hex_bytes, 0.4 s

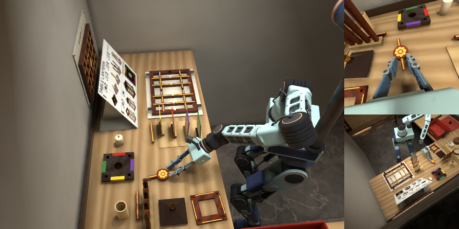R 1 1138 694, -74 65 -20, -26 1 97, 30. Base. Camera 1173, 0 74 67, 100 0 0

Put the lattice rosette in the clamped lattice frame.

7D3808828800800800C85800800800
